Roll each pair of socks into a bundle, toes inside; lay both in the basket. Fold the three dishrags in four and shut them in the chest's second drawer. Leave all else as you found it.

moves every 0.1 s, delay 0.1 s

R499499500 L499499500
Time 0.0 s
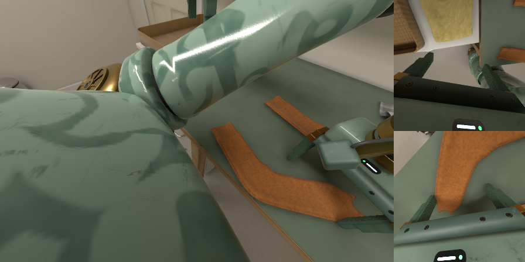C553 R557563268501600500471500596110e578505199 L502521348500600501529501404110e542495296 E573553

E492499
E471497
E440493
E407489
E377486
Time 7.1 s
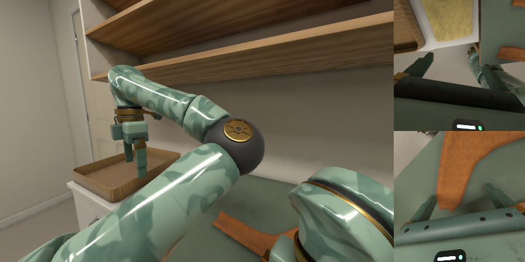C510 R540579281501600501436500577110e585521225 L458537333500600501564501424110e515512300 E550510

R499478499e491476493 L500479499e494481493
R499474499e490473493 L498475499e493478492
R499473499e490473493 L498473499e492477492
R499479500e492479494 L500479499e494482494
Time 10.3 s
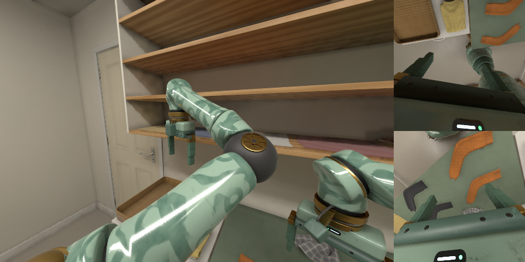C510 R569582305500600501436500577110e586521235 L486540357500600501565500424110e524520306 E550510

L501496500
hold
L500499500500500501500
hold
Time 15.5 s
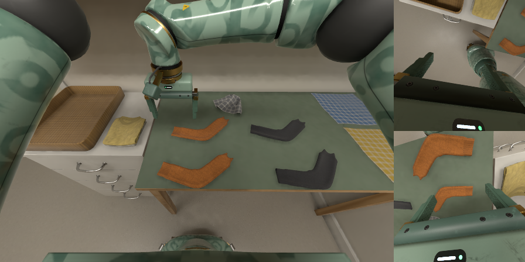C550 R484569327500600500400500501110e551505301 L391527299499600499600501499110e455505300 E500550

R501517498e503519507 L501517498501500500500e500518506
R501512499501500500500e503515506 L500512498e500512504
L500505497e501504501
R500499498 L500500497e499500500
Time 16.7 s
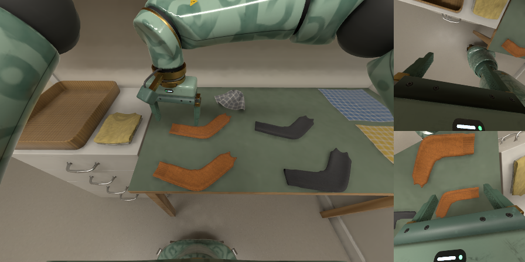C550 R487568321499600501402499518103e556503300 L391524293499600500600501500110e455502298 E500550

R511505497500519499497
R511505496500519500500
R512505496500519500496
R512505497500519500500
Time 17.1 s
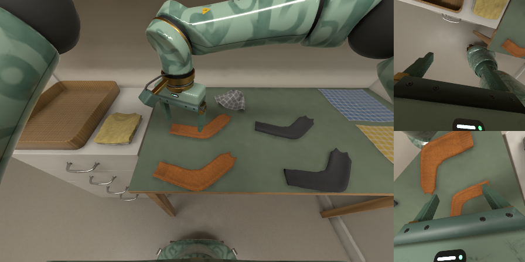C550 R492570320500600501410500545097e561503300 L391524293499600500600501500110e455502298 E500550

R512505497499519500497
R511506497499519500500
R511505497500519500497
R512505497500519500500
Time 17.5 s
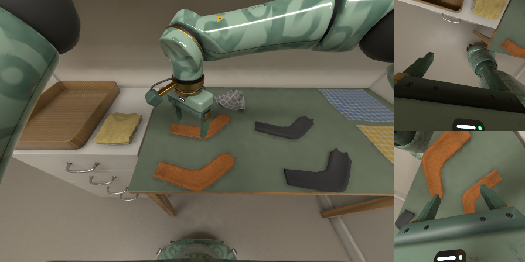C550 R497572319500600500426500568090e566505300 L391524293499600500600501500110e455502298 E500550

R512505497500519500496
R512506497500519500500
R511505497500518499497
R511505497500518499500
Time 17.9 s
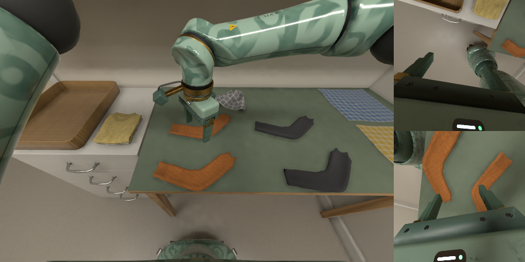C550 R502575317500600501448499586083e571506300 L391524293499600500600501500110e455502298 E500550

R511505496500519500497
R512505497500519500500
R512505497500519500496
R511505497500519500500
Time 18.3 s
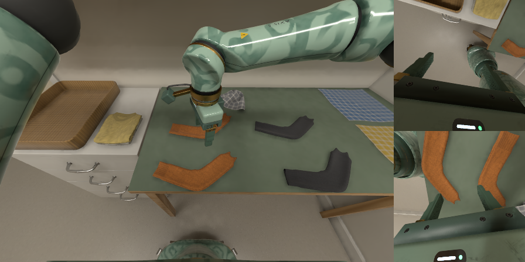C550 R507577316500600501473500596077e575507300 L391524293499600500600501500110e455502298 E500550

R511505496500519500497
R512505497500519500500
R512505497500519500497
R511505497500519500500
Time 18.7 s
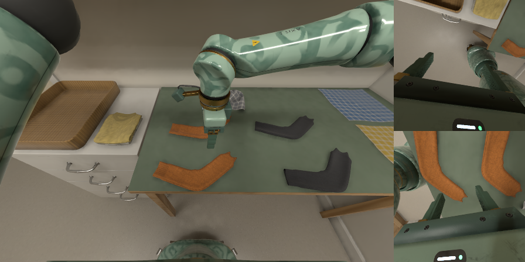C550 R512579315500600500501500600070e580509300 L391524293499600500600501500110e455502298 E500550

R511505497500519500496
R511505497500518500500
R512505497500518499497
R512505497500519499500
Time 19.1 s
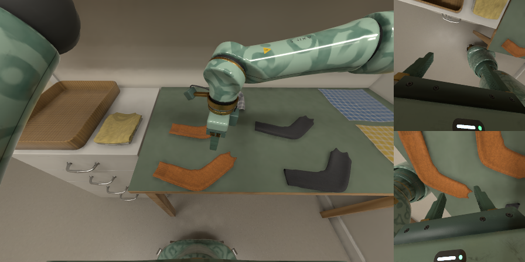C550 R516582314500600500528500596063e585511299 L391524293499600500600501500110e455502298 E500550

R511505496500519500497
R511505497500519500500
R512506497500519500496
R512506497500519500500
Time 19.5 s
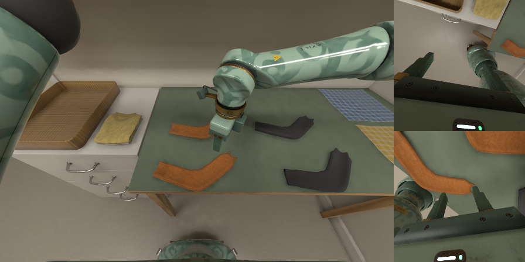C550 R521584313500600500553499585057e589513298 L391524293499600500600501500110e455502298 E500550

R511505496500519500497
R511504497500519500500
R511504497500517500500
R507503498500511500500
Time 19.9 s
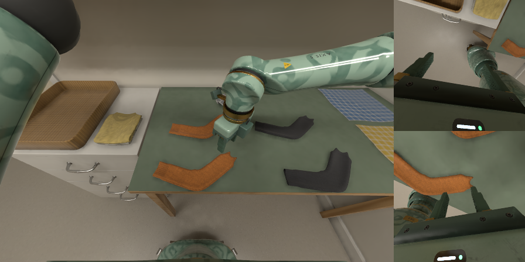C550 R526586312500600500575500567050e594515296 L391524293499600500600501500110e455502298 E500550

hold
hold
hold
hold
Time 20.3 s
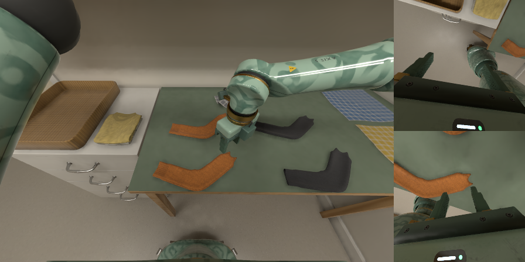C550 R528587311500600500581500559050e596516296 L391524293499600500600501500110e455502298 E500550

hold
L500499498
L498499496499499501500
L496498492497499503500
L494498488495498504500e495511506
L492497484494497505500e493513507
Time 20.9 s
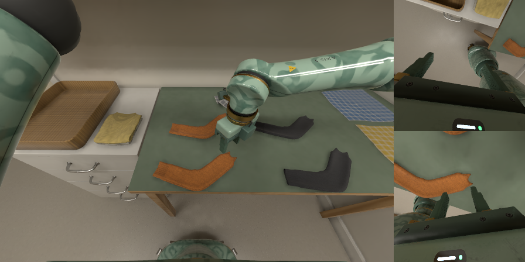C550 R528587311500600500581500559050e596516296 L390524292498600498600502501110e455502298 E500550

L491496480493496506500e490516508
L492494477491496508500e492518508
L493492474489495509500e490522509
L495489471486494510500e488525509
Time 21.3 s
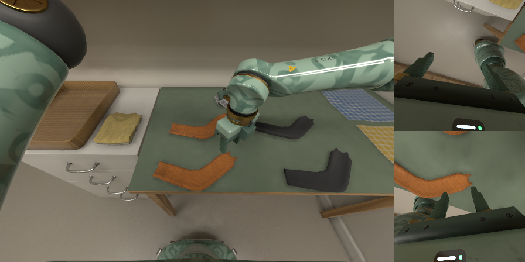C550 R528587311500600500581500559050e596516296 L387522284489599488599512505110e451509302 E500550

L498487471484494511500e487529509
L502483471483494513500e486532508
L508481471482494514500e484537507
L514479474480494514500e483539505
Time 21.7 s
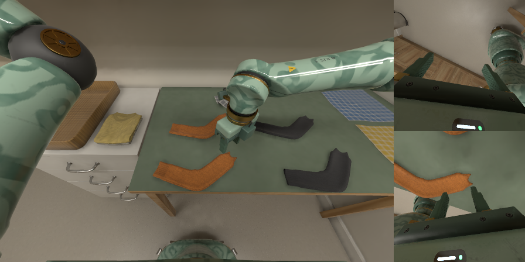C550 R528588311500600500581500559050e596516296 L386517273475591466595529509110e446521305 E500550

L520478478478493514500e483543503
L527477483476493515500e482546500
L535479488475494516500e481548497
L542483494474494516500e480550493
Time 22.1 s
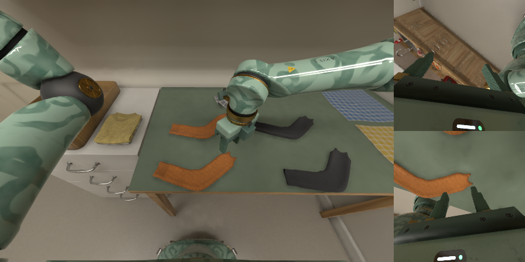C550 R528588312500600500581500559050e596516296 L394508264462569438586552505110e439538307 E500550

L548488498473492517500e478551489
L555493499472489516500e472550483
L564499494471481515500e459544478
L568504488477470511500e445528475
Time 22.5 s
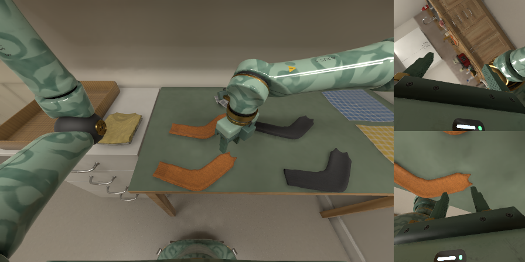C550 R528588311500600500581500559050e596516296 L414503262457530415570570489110e430559302 E500550

L565507487487460506500e436508475
L559509492498454502500e433490475
L555514501507452499500e434479473
L557523515517452496500e439470470
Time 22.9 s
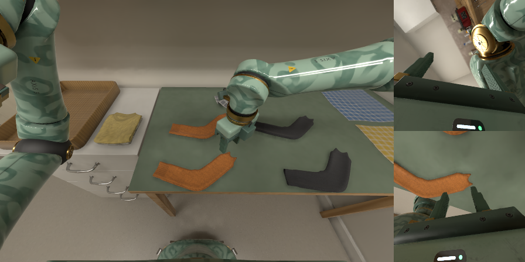C550 R528588311500600500581500559050e596516296 L441506258504506400564576507110e406565292 E500550

L562538530530457492500e450462474
L560551535540473490500e470461486
L552555531543492491500e491466502
L543554523541506493500e504469511
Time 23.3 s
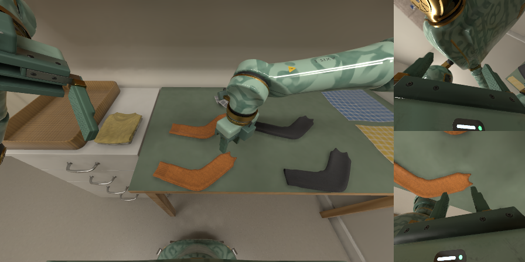C550 R528588311500600500581500559050e596516296 L465521268556534425553555565110e387551284 E500550

L533552517539514495500e508471513
L525551515538518497500e511471513
L518549515536521499500e512472512
L511547517534524500500e512472510
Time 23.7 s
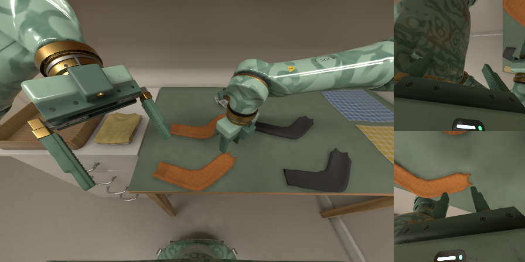C550 R528587311500600500581500559050e596516296 L480544276549567444568511572110e390540288 E500550

L505544518532525501500e509472507
L499540519529525503500e510473506
L495536519526525504500e511475505
L492532519523525505500e509475503
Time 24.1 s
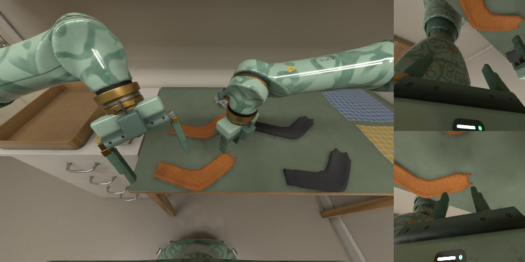C550 R528588311500600500581500559050e596516296 L482563283531588464590486542110e394529292 E500550

L489527518520524506500e509477502
L487522517517522507500e507480501
L487519516515520507500e505482500
L488515514512518506500e504483499
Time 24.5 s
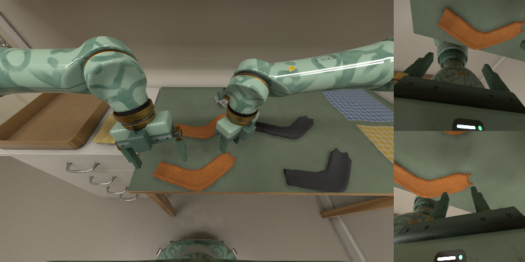C550 R528587311500600500581500559050e596516296 L478575291514598483599487504110e398520293 E500550

L488512512510515505500e503486498
L490509510508512505500e504489499
L492507508506510504500e502491499
L494504506504507503500
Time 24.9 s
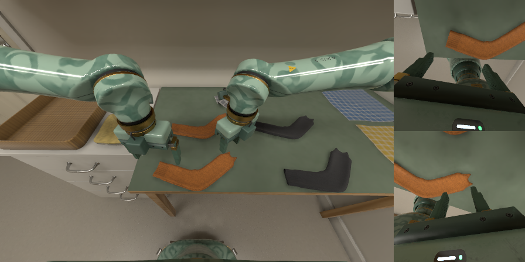C550 R528587311500600500581500559050e596516296 L473581297504600496598496480110e399514292 E500550

L496502503502504502500
hold
hold
hold
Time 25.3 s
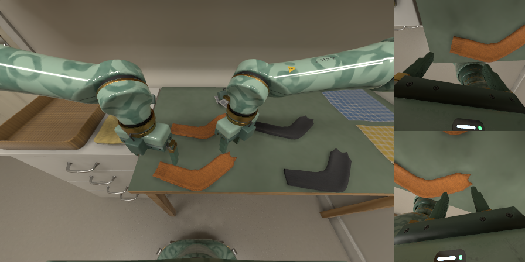C550 R528588311500600500581500559050e596516296 L471583299500600499596500472110e400513292 E500550

hold
hold
L500499499
hold
L500499499
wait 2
R501509499500500500497 L501511500501500500482
R501518498500500500494 L501523500501500500464
R501522498 L501529501
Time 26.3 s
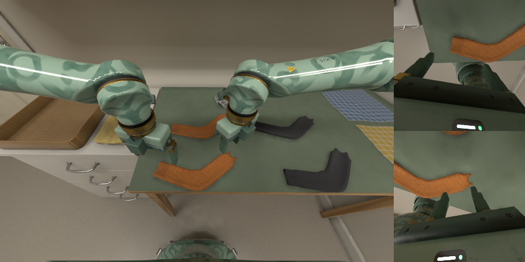C550 R528589311500600500581500559047e596517296 L471584299500600500596500473093e400514293 E500550

R501521498500500500497 L501528501500500500482
R501521498 L501527501
R501522498500500500497 L502527501500500500482
R501522498 L502528501
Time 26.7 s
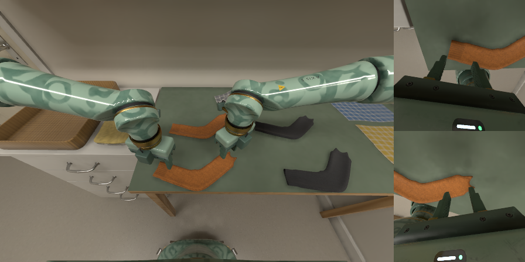C550 R528598311500600500581500559041e596522297 L472596299500600500596500472056e402520295 E500550

R501520498 L501526501501500500500
R500512499 L500516500
R500504499
hold
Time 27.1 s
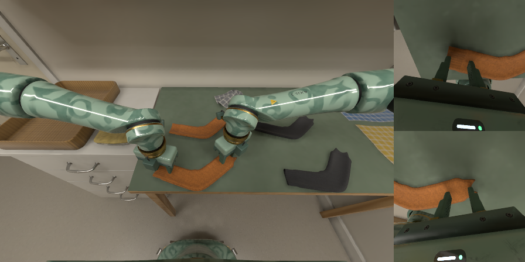C550 R528606310500600500581500559038e595527298 L472606300500600500596500472038e404526297 E500550

hold
L500500500
R500501500 L500501500
R500502500 L500502500
R500503499 L500503500
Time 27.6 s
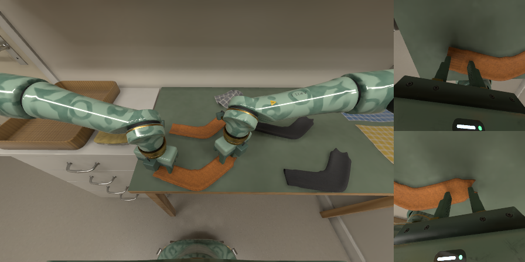C550 R529606310500600500581500559038e595527298 L472606300500600501596500472038e404527298 E500550

R500503499500501500500 L500503500
R500503499 L500503499
R500503500 L500503499
R500503500 L500503500
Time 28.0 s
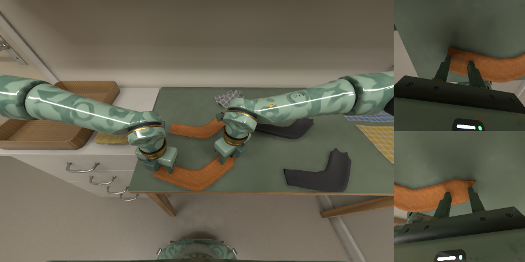C550 R529608310500600500581500559038e595528298 L472608300500600501596500472038e404527298 E500550

R500503500 L500502500
R500503500 L500502500
R500503499 L500503499499500501500
R500503499 L500504500
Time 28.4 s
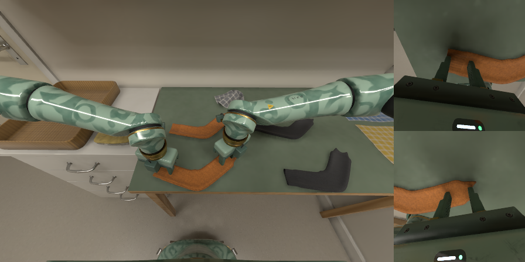C550 R529609310500600500581500559038e595529298 L472609300500600501596500472038e404528298 E500550

R500499500 L500499500500500500500
hold
hold
L500500499
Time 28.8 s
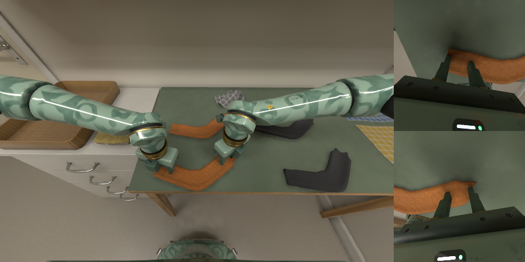C550 R529610310500600500581500559038e595529298 L472609300499600500596501472038e405528298 E500550

hold
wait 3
R499501499 L500501499
R499502499 L500502499
R500502500
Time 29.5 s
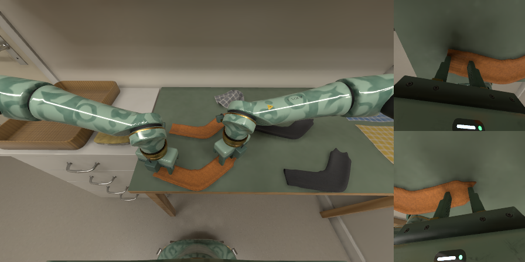C550 R528610310500600500581500559038e595529299 L472609300500600500596501473038e404528298 E500550

R500503500
hold
R500502499500500500492 L501502499499500500492
R499502499
R498502499500500500494 L502502499500500500494
